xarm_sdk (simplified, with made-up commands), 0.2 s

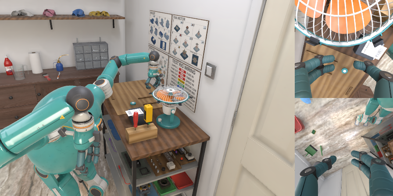R 360 -362 332, 1 0 -100, -17 99 0, 36, tips 0 -27 145, 12 26 147, -12 26 146. L 305 545 224, 0 1 -100, -48 -88 0, 40, tips 0 29 129, 12 -28 131, -12 -28 130. Base. Camera 675 -779 821, -26 86 -44, 95 31 3
right.set_servo_cartesian([360.4, -361.9, 331.6, -179.7, 0.5, -170.2])
right.set_gripper_position(240)
right.move_thumb(0.0, -27.0, 145.1)
right.move_index(11.5, 25.7, 146.6)
right.move_middle(-11.5, 25.8, 146.4)
left.set_servo_cartesian([305.0, 545.4, 224.3, -179.8, 0.4, -28.4])
left.set_gripper_position(270)
left.move_thumb(0.0, 29.3, 129.2)
left.move_index(11.5, -27.8, 130.5)
left.move_middle(-11.5, -27.8, 130.4)
base.move(0.0, 0.0, 0.0)

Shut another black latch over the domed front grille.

right.set_servo_cartesian([360.6, -362.0, 331.1, -179.7, 0.5, -170.2])
right.move_index(11.5, 25.4, 145.9)
right.move_middle(-11.5, 25.5, 146.3)
left.set_servo_cartesian([290.6, 511.1, 214.6, -179.8, 0.4, -19.9])
left.move_thumb(0.0, 29.7, 129.8)
left.move_index(11.5, -28.1, 130.3)
left.move_middle(-11.5, -27.3, 130.5)
base.move(0.0, 0.1, 0.0)
